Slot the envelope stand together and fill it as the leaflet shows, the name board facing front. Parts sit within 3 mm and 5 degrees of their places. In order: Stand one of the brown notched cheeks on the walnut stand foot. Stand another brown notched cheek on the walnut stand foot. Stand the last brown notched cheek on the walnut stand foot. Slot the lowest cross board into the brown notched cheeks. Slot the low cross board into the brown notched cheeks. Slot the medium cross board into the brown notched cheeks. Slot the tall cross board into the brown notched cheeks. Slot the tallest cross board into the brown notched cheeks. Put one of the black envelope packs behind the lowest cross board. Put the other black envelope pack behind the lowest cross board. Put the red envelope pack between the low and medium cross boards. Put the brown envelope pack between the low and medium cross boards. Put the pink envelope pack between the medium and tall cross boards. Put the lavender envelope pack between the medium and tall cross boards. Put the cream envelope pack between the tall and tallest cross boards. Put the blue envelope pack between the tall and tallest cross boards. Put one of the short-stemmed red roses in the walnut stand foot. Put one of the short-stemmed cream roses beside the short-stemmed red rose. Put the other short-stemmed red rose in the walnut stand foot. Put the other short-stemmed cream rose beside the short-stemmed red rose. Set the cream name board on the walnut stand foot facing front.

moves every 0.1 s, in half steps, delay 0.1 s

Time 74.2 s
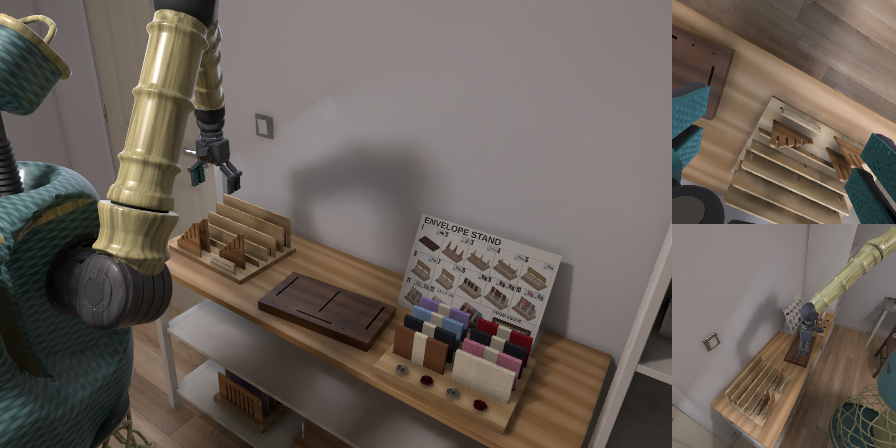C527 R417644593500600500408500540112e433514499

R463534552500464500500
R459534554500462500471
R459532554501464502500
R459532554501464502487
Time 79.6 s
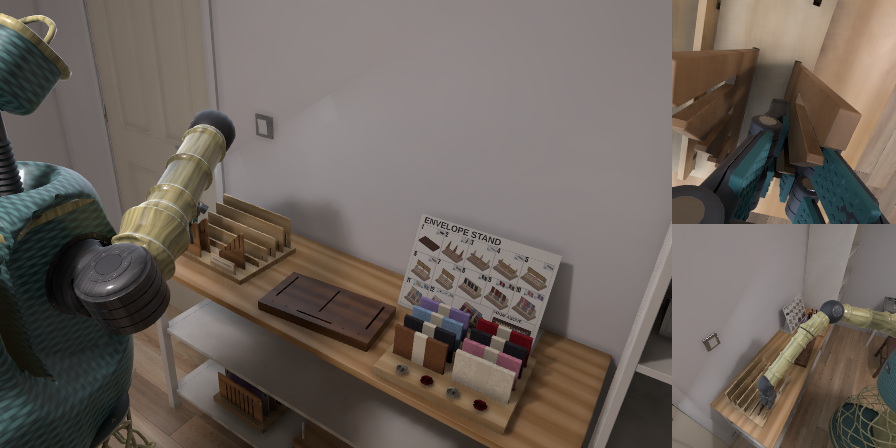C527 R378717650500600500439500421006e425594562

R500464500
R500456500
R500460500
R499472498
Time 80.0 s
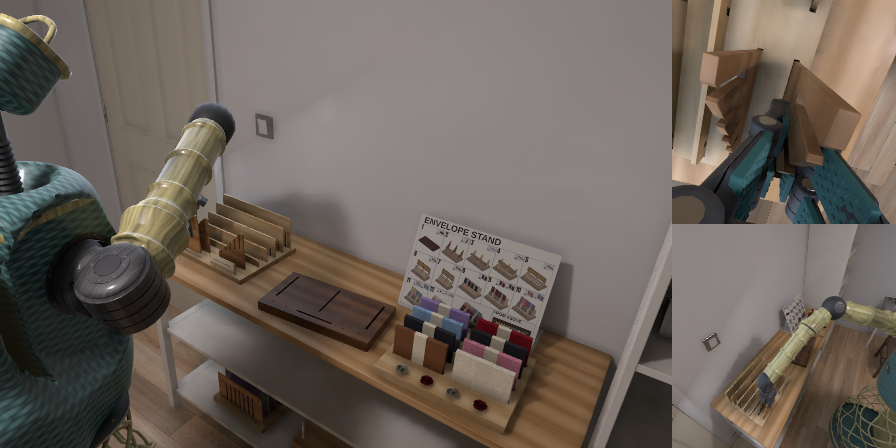C527 R378709650500600500439500421006e425589561

R498486501
R498496501
hold
hold
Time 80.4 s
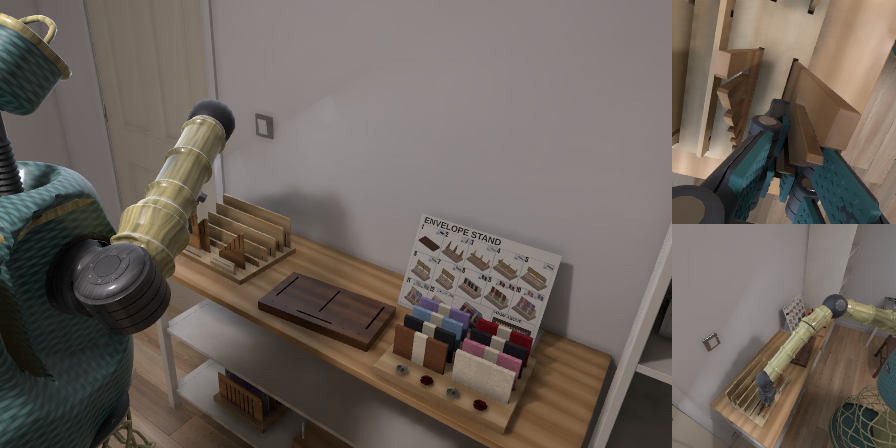C527 R378706650500600500439500421006e425587560

R499482498
R500462500
R502432499e510462485
R505412497500498500500e516452480
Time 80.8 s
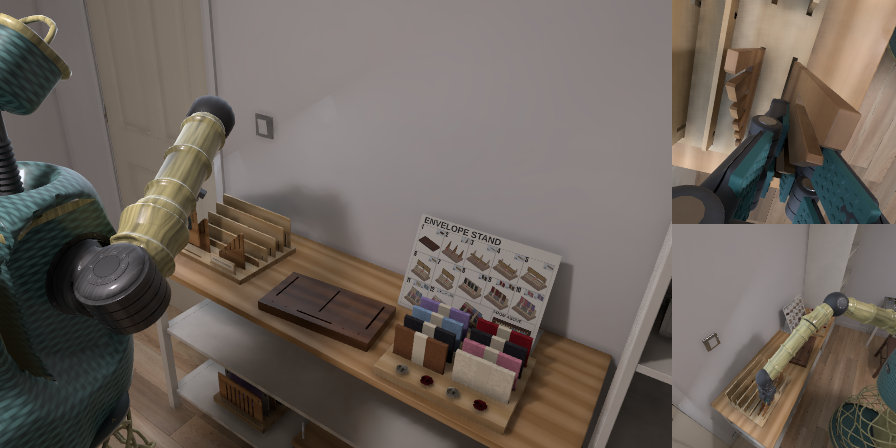C527 R378701650500600500439500421006e426584559

R519402489500490500500e529442473
R535410481498482501500
R554436470498472501500
R568464463498466501500
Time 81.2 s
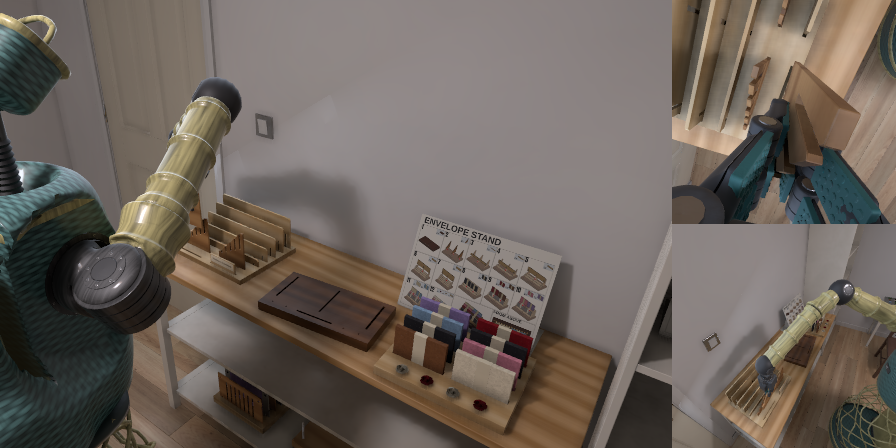C527 R383682647500600500447500415006e431572553

R574482460498464501500
R574486460498462501500e580484468
R571490459498462501500e580490468
R574492460498462501500e578494467
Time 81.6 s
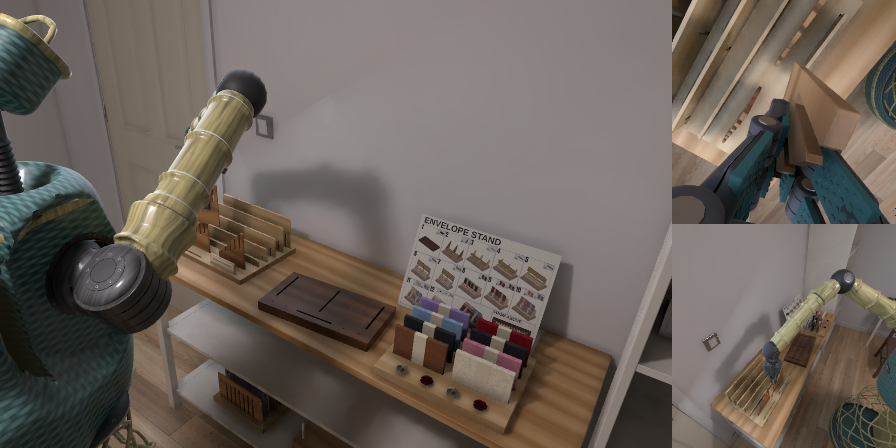C527 R398678639499600500472499404006e447566546

R574492460498462501500e576494463
R574490460498464501500e572494461
R572488461500464500500e571496459
R572488461500462500500e570498457
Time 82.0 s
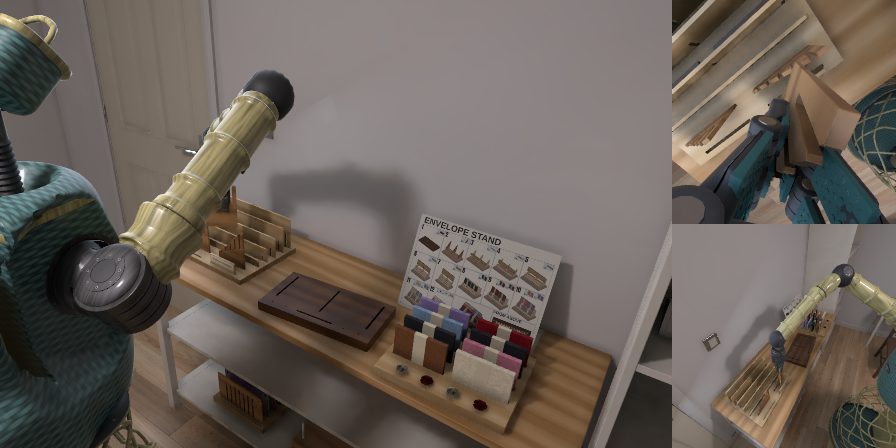C527 R414676630498600499500499400006e464564538

R571490459498462501500e568500458
R573492458497464499500e567502456
R574490460497464499500
R572490461500464500500
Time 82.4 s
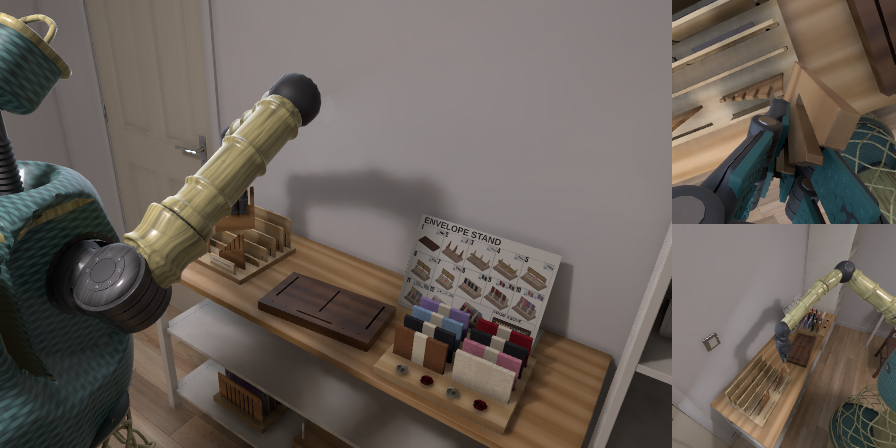C527 R430674621499600498528498404006e479564528

R573490458500462500500
R573490458498462501500e563510448
R574490460498464501500e560514447
R572492461498464501500e555512447
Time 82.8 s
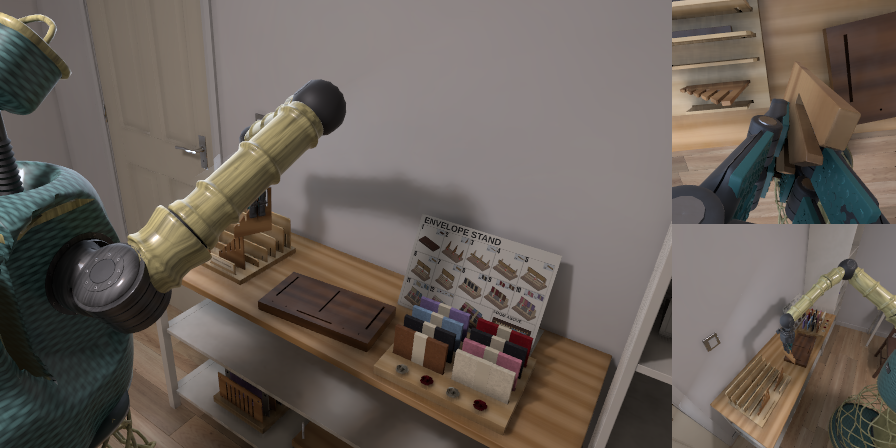C527 R446672612498600497553499415006e493565517

R572490461500462500500e553512446
R569490460500462500500e550512445
R569496460497464499500e547516449
R567506464497466499500
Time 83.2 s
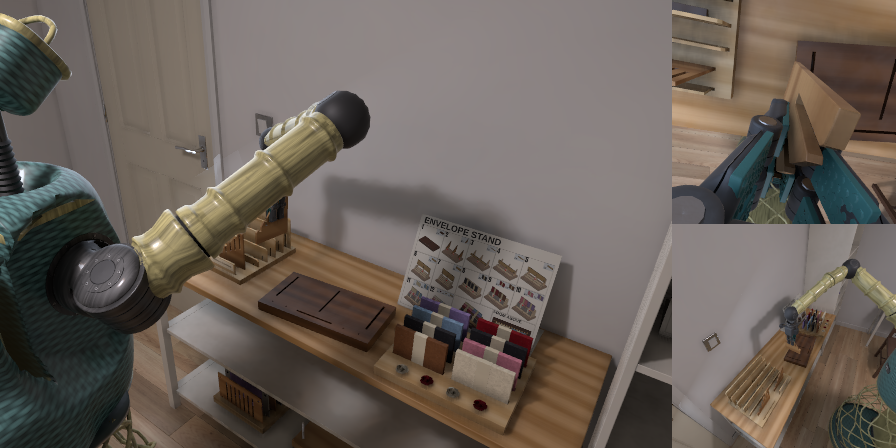C527 R461670603499600497575499434006e505568505

R554530470500472500500
R539550479500480500500
R521562488
R507566496499496498500e509534513
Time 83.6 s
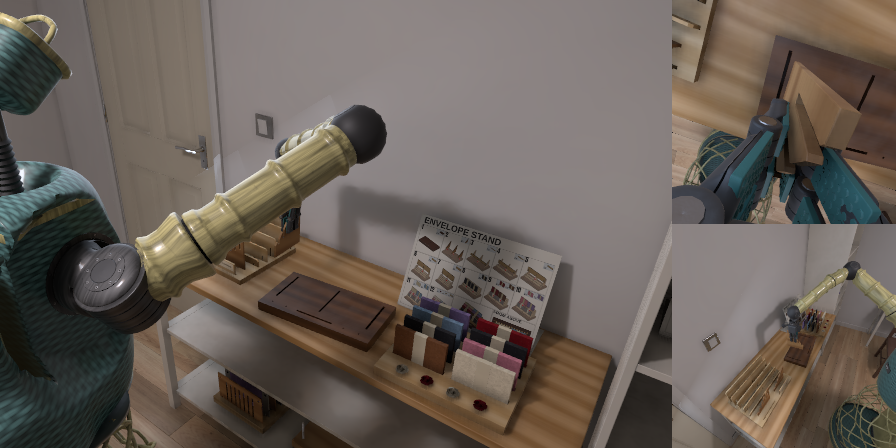C527 R472678597499600496586499449006e513573497

R499570498
R500570500
R500568500
R497564499
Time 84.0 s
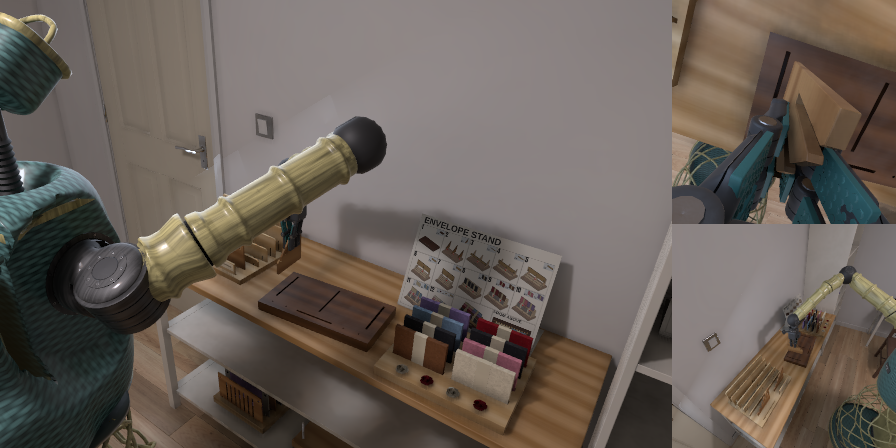C527 R472693597500600495586498450006e514580501

R497548499
R500530500e506522503
R500514500e506516499
R500504500501500502500e502504499
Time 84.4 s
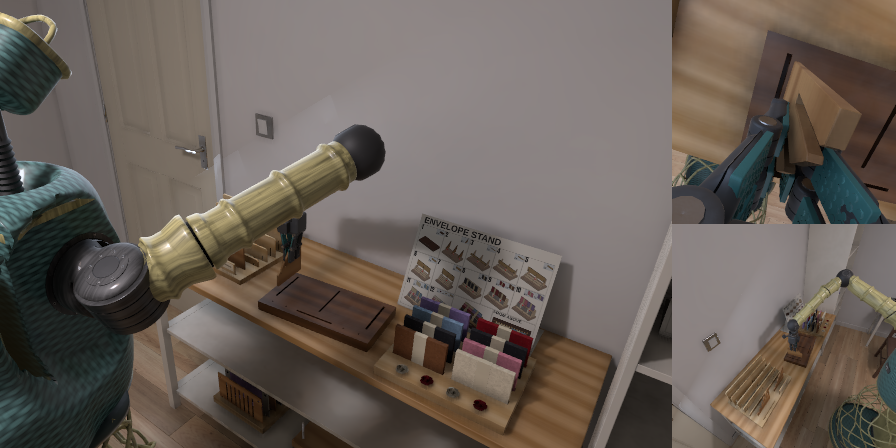C527 R472703597500600495586498449006e514585504

Re500498500
hold
hold
hold
R496510502
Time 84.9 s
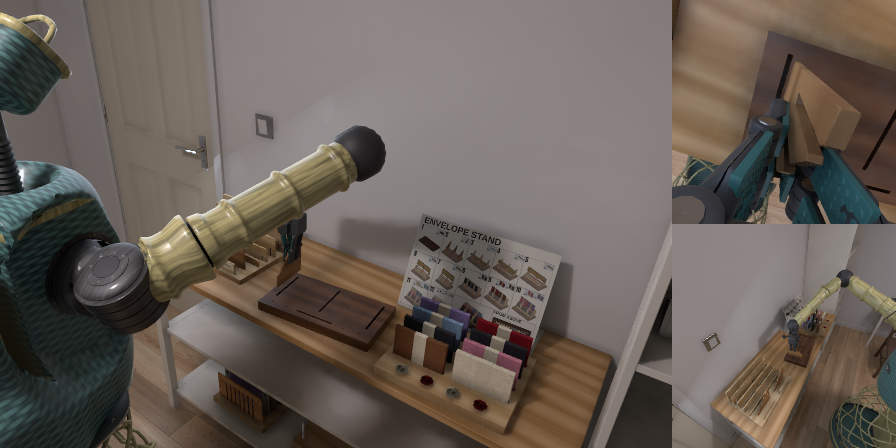C527 R472703597499600496586499449006e514585504

R493520504499500498500
R491526505
R491526505
R495522503
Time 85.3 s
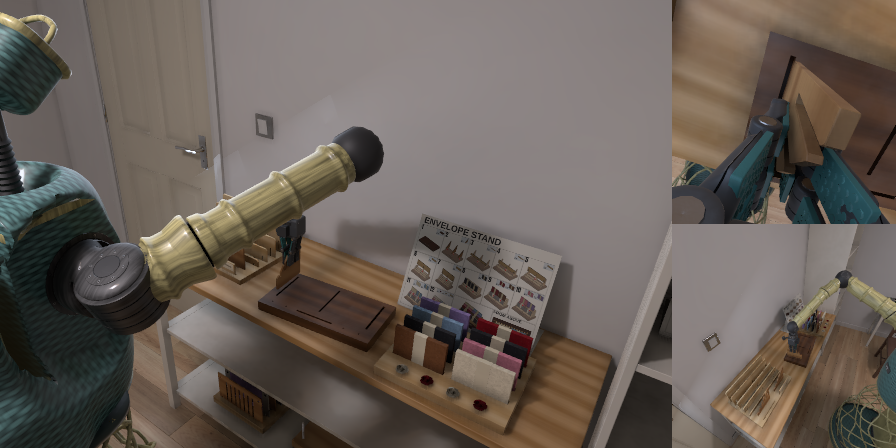C527 R471706598500600495586498449006e513587507

R500516500500500500500
R500510500
R500508500
R501506502
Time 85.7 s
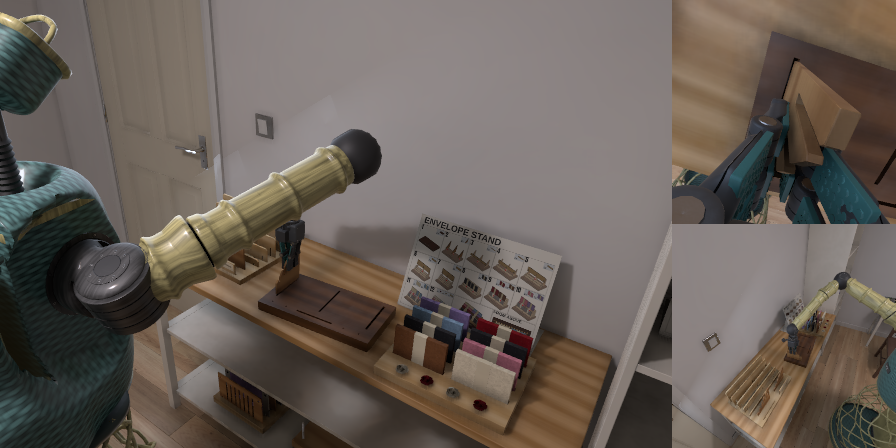C527 R471710598500600495586498449006e512588509

R501506502
R501506502
R501506502e500510504
R500504500501500497500
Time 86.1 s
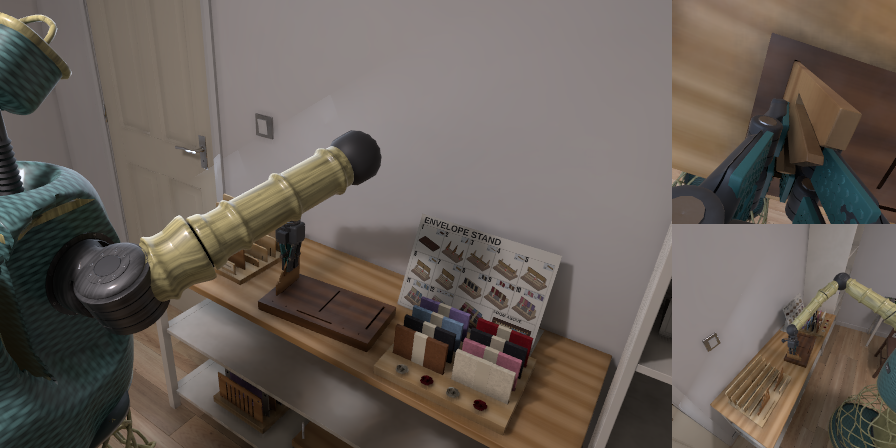C527 R471712598499600495586498450006e512589509

R499502498503500496500
R498500496504500498500
R497500495504500498500
hold
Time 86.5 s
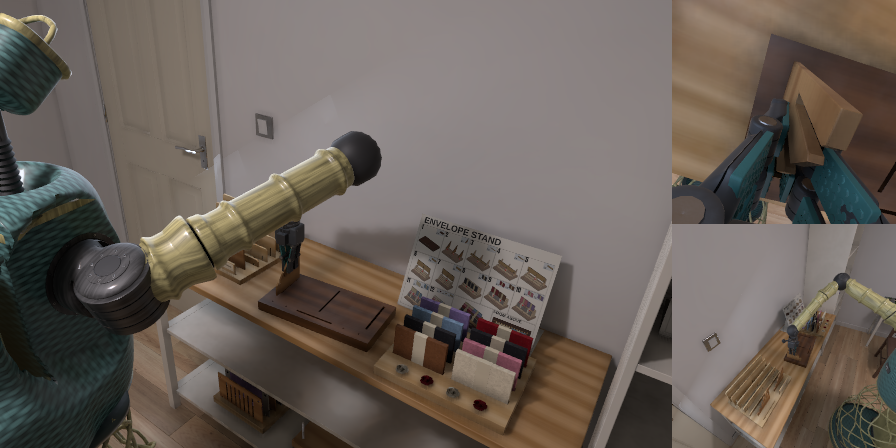C527 R471712598501600497586498449006e512590509

hold
hold
R498508501
R500516500
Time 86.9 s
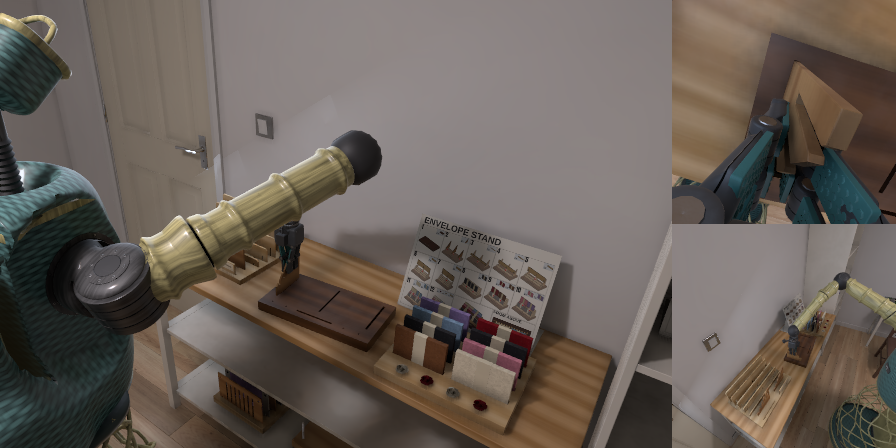C527 R471713598501600498586498450006e513589509

R499518498
R499514498
R499508498
hold
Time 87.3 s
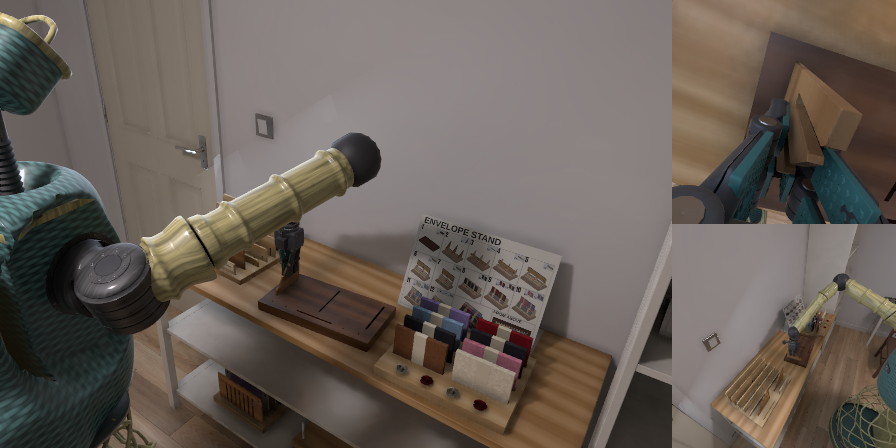C527 R471716598501600498586498449006e512591510

hold
R500504500500500500510
hold
hold
hold
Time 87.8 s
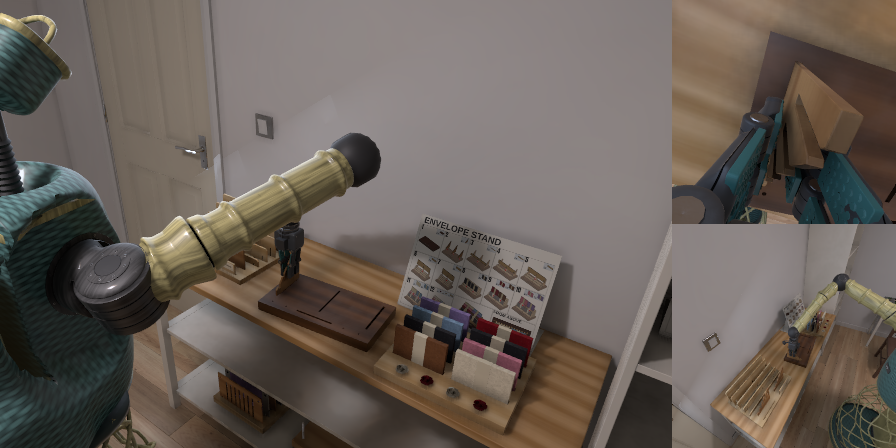C527 R471717598501600498586498449016e512591510

hold
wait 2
R500484500
R499462498e504484486
R497434499e503470480
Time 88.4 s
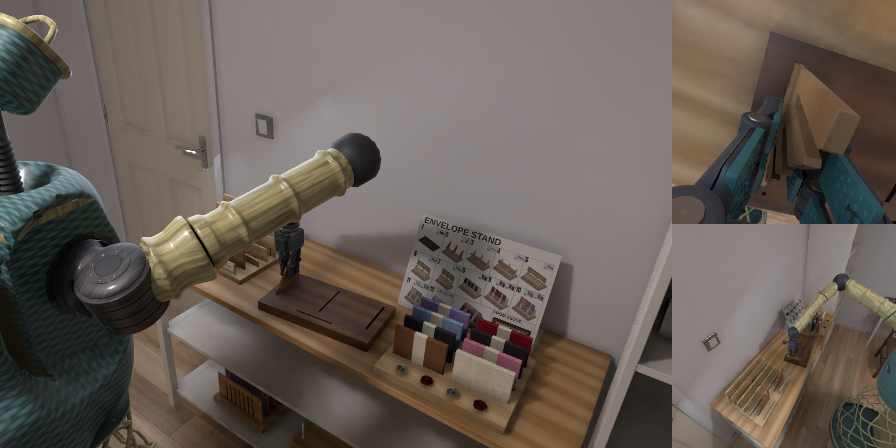C527 R471716598501600498586498449016e512590510

R498414501e502458474
R499398503e500450470
R498394501e499452469
R493396504497502499500e493452474
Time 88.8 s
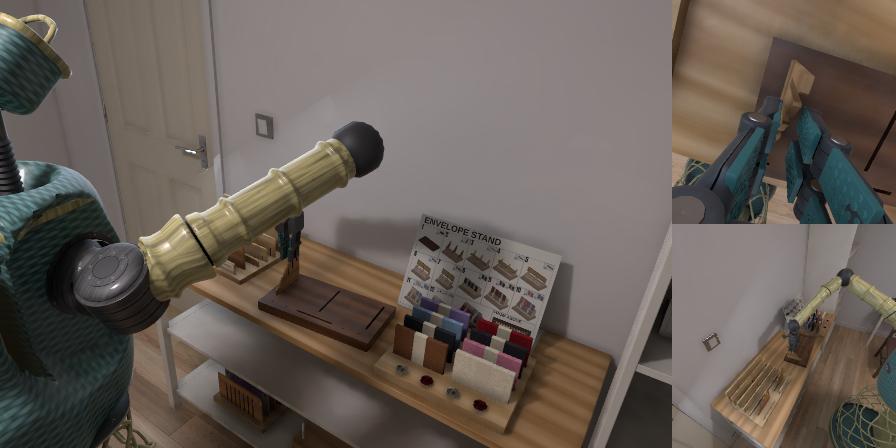C527 R471698598501600499586498449016e513582504

R485402510497508499500e487454484
R465422524500520500500e474460510
R445446537500530500500e459466534
R434474545500534500500e451478552
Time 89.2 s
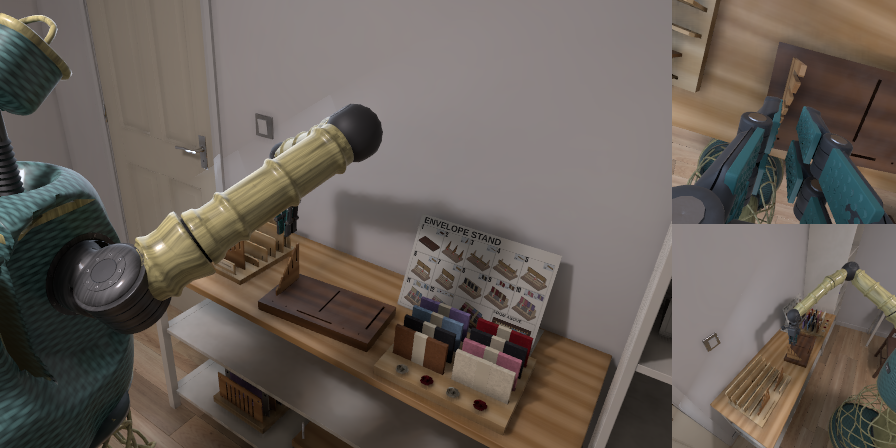C527 R467678600501600499582498443016e510572501

R433492548500536500503e448486556
R434500545500536500503e447488557
R435500544500536500500e447490554
R434500545500538500500e446492552
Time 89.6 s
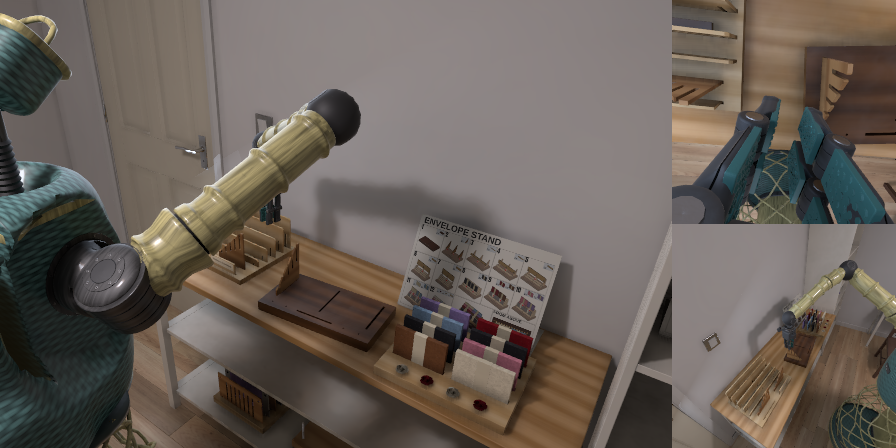C527 R453674610501600498565498424019e499568513

R434500545502538499500e445494550
R434500545502536499500
R433500544501536502500
R433500544501536502500
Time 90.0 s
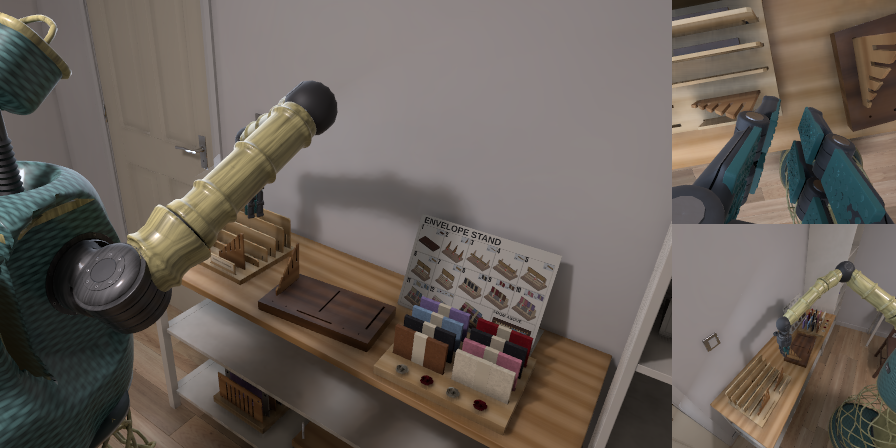C527 R439674620501600498541498409019e487566524

R434500545502536499500
R434500545502536499500e439502543
R434498545503536501503e441506542
R435500544503536501500e438506541
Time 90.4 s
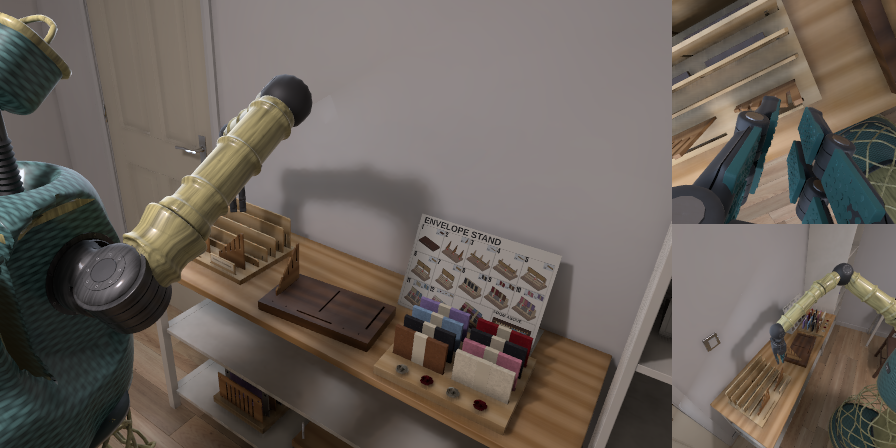C527 R425674630501600498515498401019e473566534

R435500544502536499500e434504538
R434500545500536500500
R432498546500536500500
R434500545503538501500
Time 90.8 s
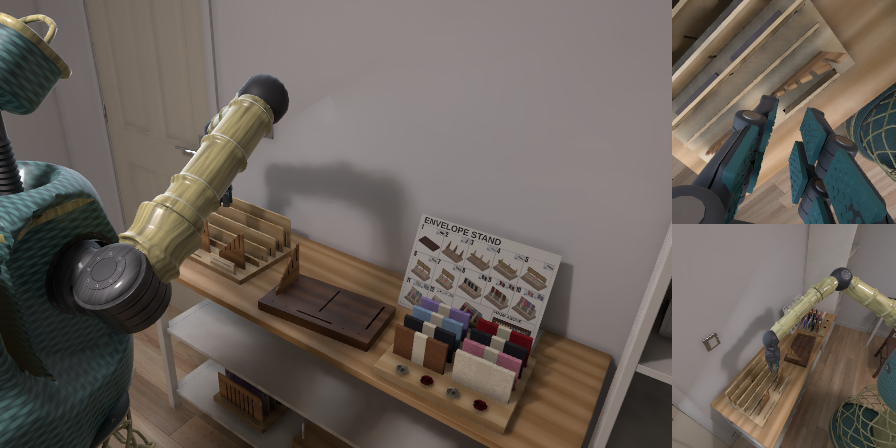C527 R411674640500600498487498401022e459568543

R434500543503536501500
R434500543502536499500e432520530
R434504545502536499503
R435520544502534499500
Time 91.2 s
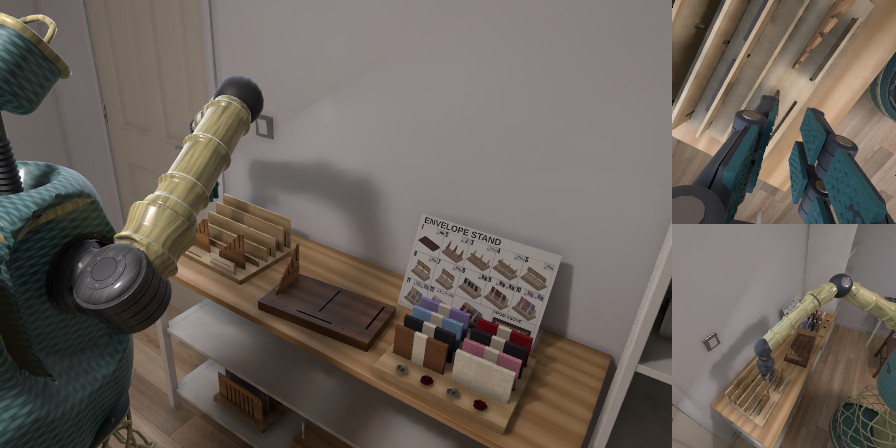C527 R397674650500600499461499408022e443571550

R441536539503532501500
R460554527501522502500
R481560515500512500500
R494552506502506499500
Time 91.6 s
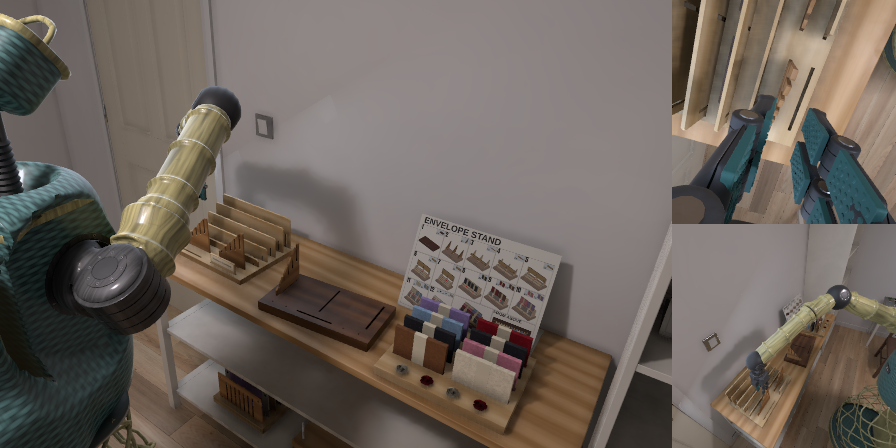C527 R385681658500600499441499419025e430579557

R498532501
R498514496
hold
hold
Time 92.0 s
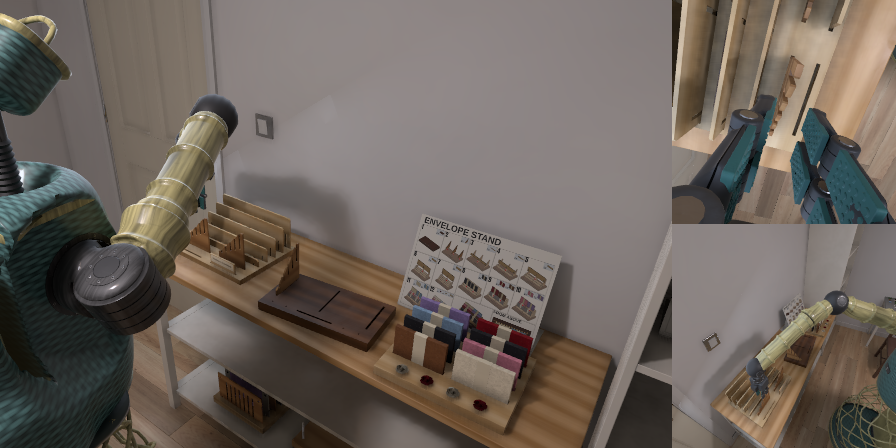C527 R384689659500600500439500421025e428583558

hold
R502512499
R502530499e507522508
R500552500
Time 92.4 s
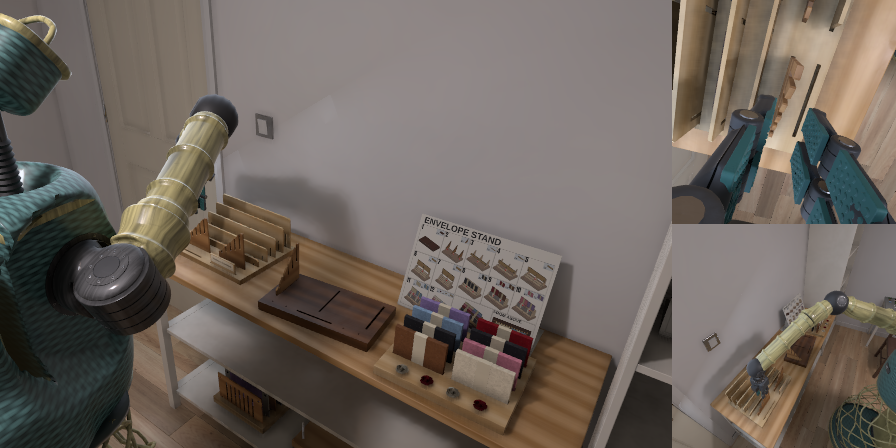C527 R384691658500600500439500421025e428584559

R501564502
R500572500
R500570500
R499564498
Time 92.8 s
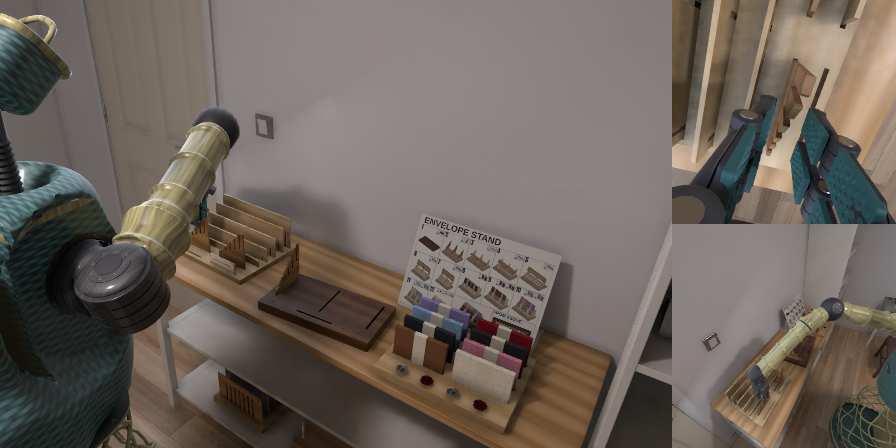C527 R384705659500600499439500421025e428592561

R500556500
R499540498
R497526499
R499512498
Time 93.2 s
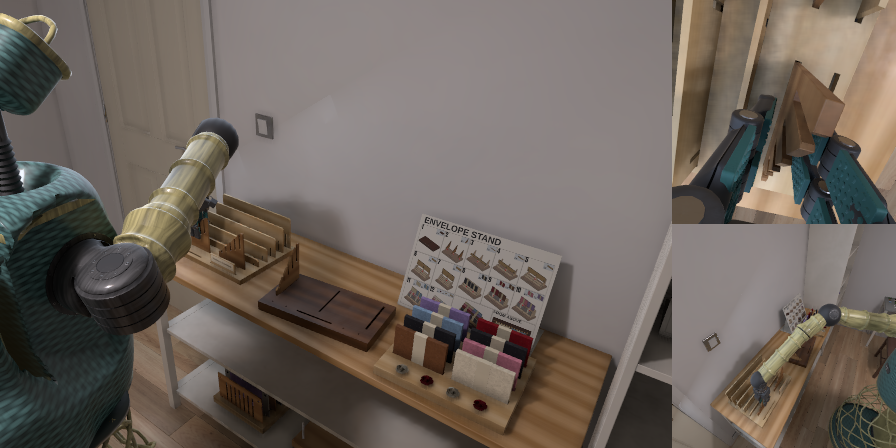C527 R384716659500600500439500421025e426599563

hold
hold
R500498500
R500498500500500500475
hold
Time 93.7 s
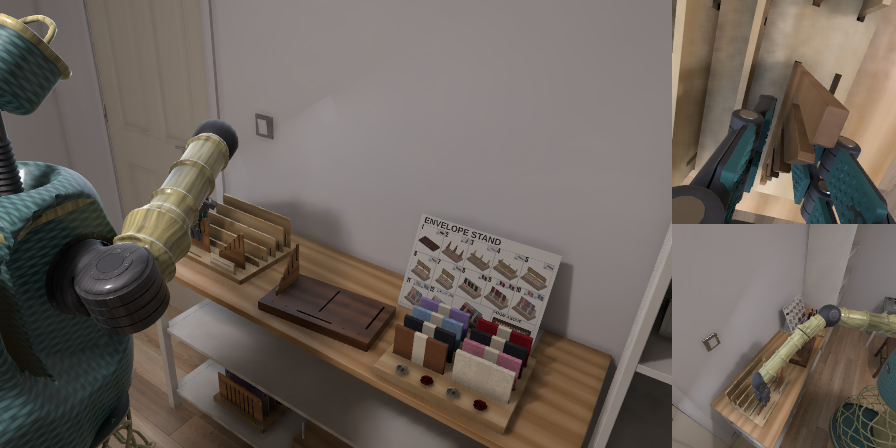C527 R384717659500600500439500421025e426600563

hold
hold
hold
R500500500
R500494500
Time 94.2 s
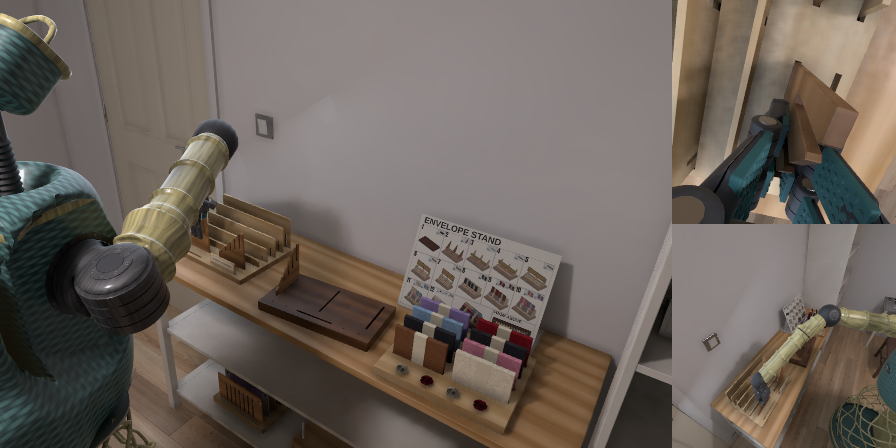C527 R384717659500600500439500421006e426600563

R500484500
R500472500e511488496
R500460500e512480493
R500458500e506476494
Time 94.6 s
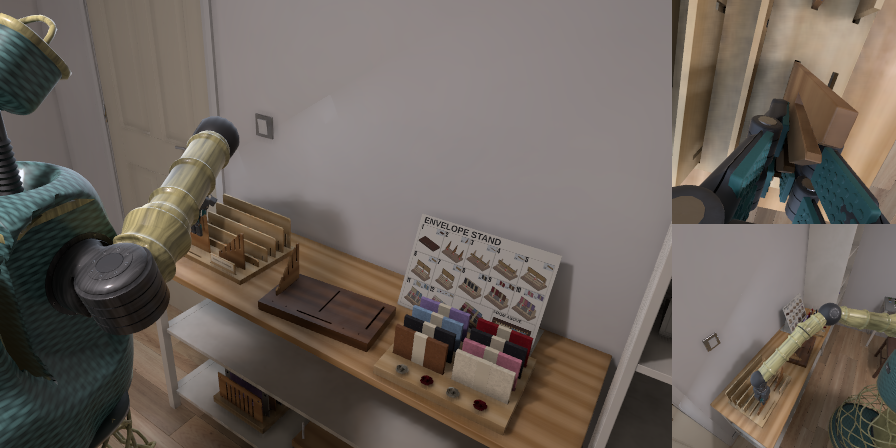C527 R384713659500600500439500421006e427598563

R500464500e502478495
R500478500e501488497
Re502498499
hold
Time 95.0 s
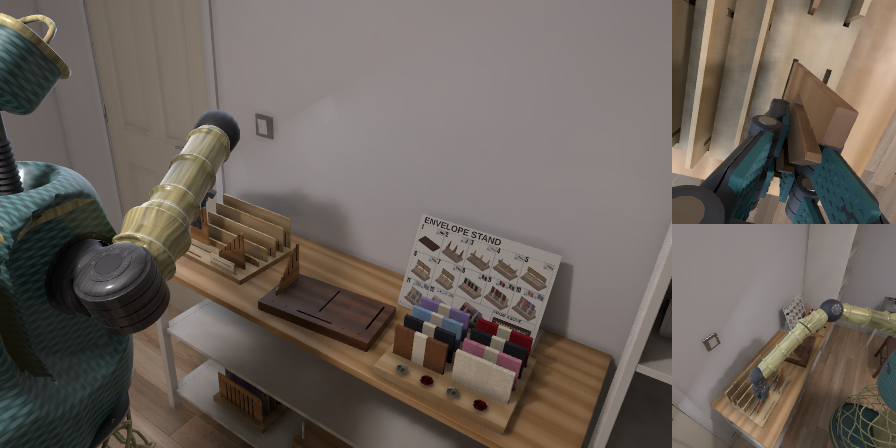C527 R384706659500600500439500421006e428594562

hold
hold
R499482498
R500462500
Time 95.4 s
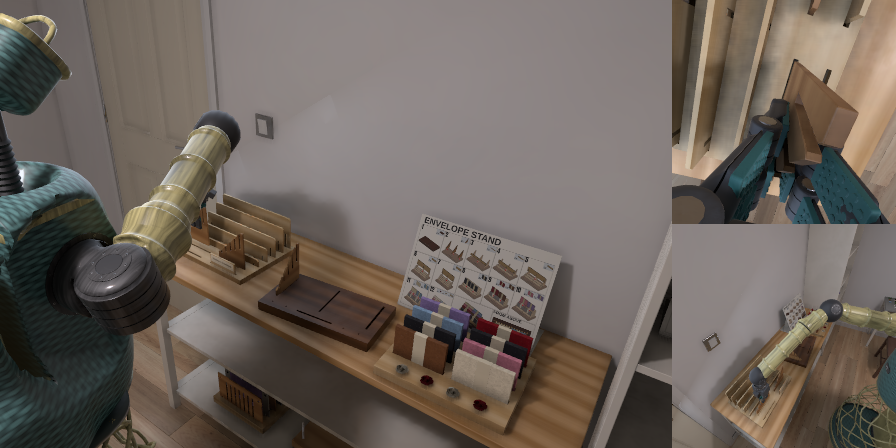C527 R384706659500600500439500421006e428594562

R500430500
R502408499498498501500
R513398491498494501500
R531406481498488501500
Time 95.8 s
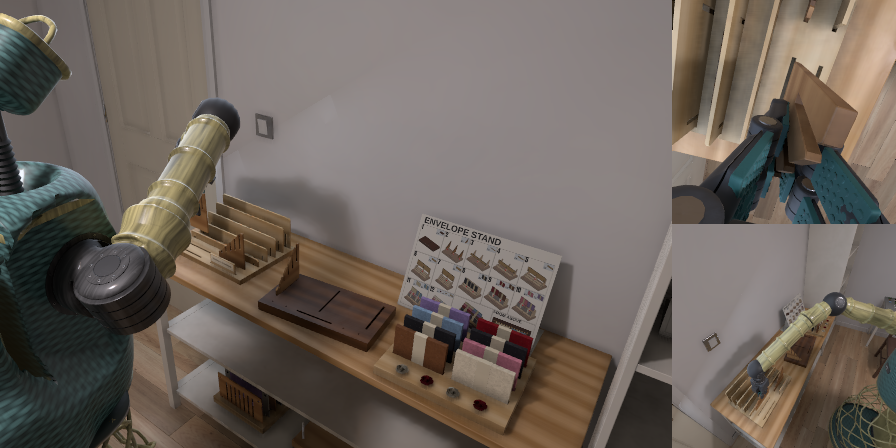C527 R385690658500600500440500420006e429586559

R556430465498478501500
R578460451498470501500e585454460
R589480442498466501500e598464458
R591490441498464501500e597474456
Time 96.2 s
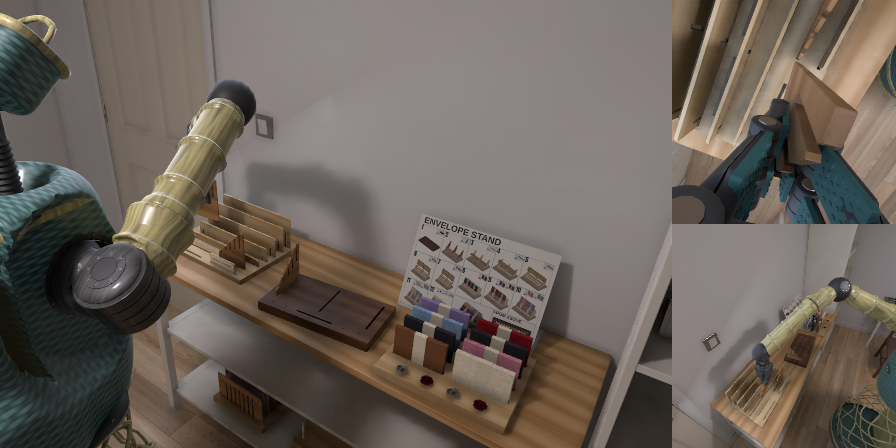C527 R397677650500600500455500411006e441573552

R591492441498464501500
R591494441498464501500
R593494440498462501500
R593494440498462501500e588490445
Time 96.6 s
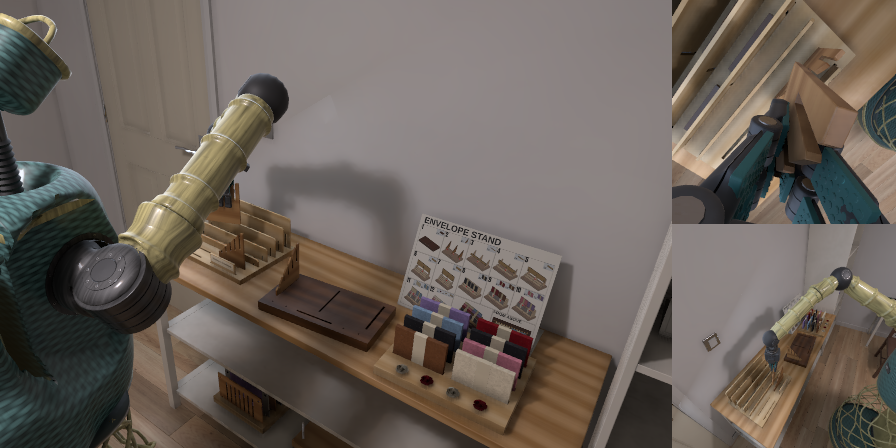C527 R417676637499600499481499402006e461567541

R593492440498464501500e589494442
R593494440498464501500e584496441
R591494441497464499500e580498438
R590494439497464499500e579504436
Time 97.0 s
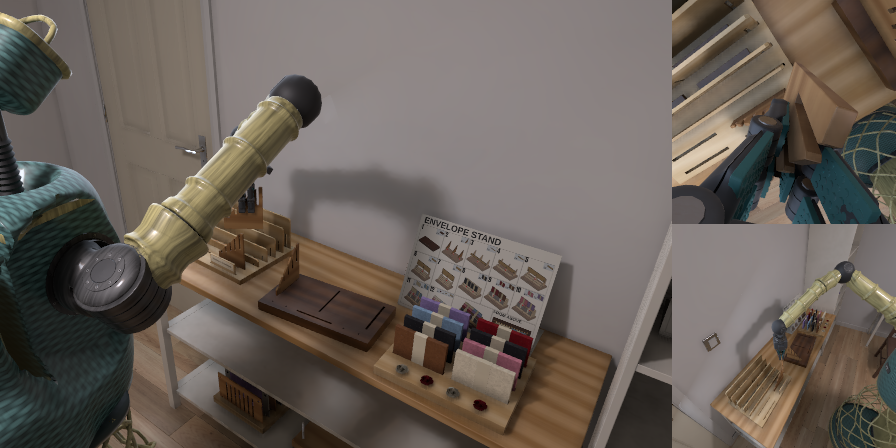C527 R437675624498600498508499400006e480565529

R591492441498464501500
R591492441498464501500
R591492441500464500500
R589492442500464500500e567512427
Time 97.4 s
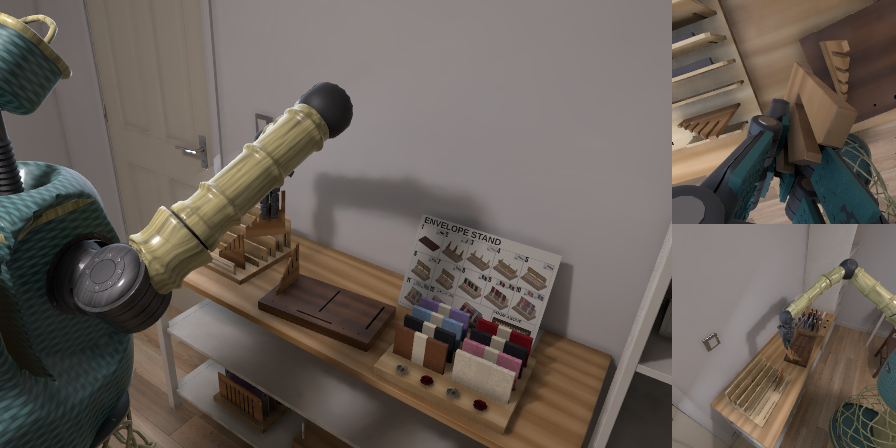C527 R456673611498600497535498406006e496565514

R588492440498464501500e564516426
R591492441497464499500e558516427
R591492441497464499500e555516425
R589492442498464501500e550516425
